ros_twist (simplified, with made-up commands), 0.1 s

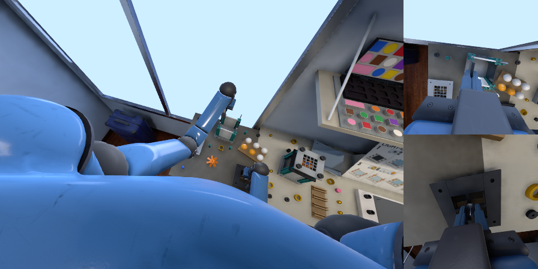R 307 -222 42, 0 0 -100, -4 -100 0, 21. L 623 21 263, 28 -3 -96, -12 -99 0, 5. Base. Camera 91 17 935, 43 12 -89, 28 -96 0

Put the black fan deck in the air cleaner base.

right_twist: {linear: {x: 0.000, y: 0.000, z: 0.000}, angular: {x: 0.00, y: 0.00, z: 0.00}}
right_gripper: {position: 0.000}
left_twist: {linear: {x: -0.003, y: -0.004, z: -0.036}, angular: {x: 0.00, y: 0.00, z: 0.00}}
left_gripper: {position: 0.000}
cmd_vel: {linear: {x: 0.000, y: 0.000}, angular: {z: 0.00}}
